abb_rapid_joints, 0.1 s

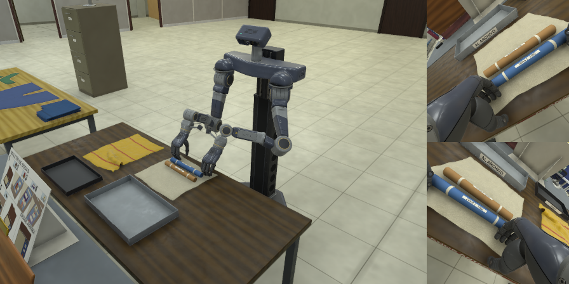R joints -3 23 -9 96 0 -86 14, 528 -116 17, -7 7 -100, 100 0 -7, 40, tips 15 19 124, 21 74 125, 4 75 125, -13 75 122, -28 76 109. L joints 35 48 -76 95 25 -79 49, 530 100 17, -7 -7 -100, -100 0 7, 41, tips 15 -19 125, 21 -75 125, 4 -75 125, -13 -75 121, -27 -77 110. Torso joints 531. Base. Camera 1560 1158 990, -62 -62 -48, -70 71 -1
T_ROB_R: MoveAbsJ [-3.2,23.5,-9.4,95.8,-0.3,-85.9,14.2], vmax, fine, tool0;
T_ROB_R: g_MoveTo 40.2;
T_ROB_R: Set_thumb [15.3,19.1,124.4];
T_ROB_R: Set_index [20.7,73.9,125.2];
T_ROB_R: Set_middle [3.5,74.6,124.9];
T_ROB_R: Set_ring [-12.7,74.7,122.1];
T_ROB_R: Set_little [-27.7,76.4,109.4];
T_ROB_L: MoveAbsJ [35.5,48.1,-75.8,94.5,25.5,-78.8,49.5], vmax, fine, tool0;
T_ROB_L: g_MoveTo 40.7;
T_ROB_L: Set_thumb [15.3,-19.1,124.6];
T_ROB_L: Set_index [21.0,-74.6,125.2];
T_ROB_L: Set_middle [4.3,-75.0,124.7];
T_ROB_L: Set_ring [-12.7,-74.5,121.2];
T_ROB_L: Set_little [-27.2,-77.1,109.5];
Set_torso [531.1];
Set_base [0.0,0.0,0.0];

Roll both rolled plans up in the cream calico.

T_ROB_R: MoveAbsJ [-2.8,18.1,-9.9,101.4,-1.1,-83.9,13.7], vmax, fine, tool0;
T_ROB_R: g_MoveTo 40.7;
T_ROB_R: Set_thumb [15.2,19.1,124.0];
T_ROB_R: Set_index [20.7,73.8,125.2];
T_ROB_R: Set_middle [3.3,74.9,125.7];
T_ROB_R: Set_ring [-12.6,74.8,122.0];
T_ROB_R: Set_little [-27.8,76.5,109.4];
T_ROB_L: MoveAbsJ [39.7,44.0,-79.6,100.7,19.9,-79.4,51.6], vmax, fine, tool0;
T_ROB_L: g_MoveTo 41.0;
T_ROB_L: Set_thumb [15.2,-19.2,124.6];
T_ROB_L: Set_index [21.0,-74.8,125.3];
T_ROB_L: Set_middle [4.1,-75.6,126.5];
T_ROB_L: Set_ring [-12.7,-74.6,121.2];
T_ROB_L: Set_little [-27.2,-77.2,109.5];
Set_base [0.0,0.2,0.0];
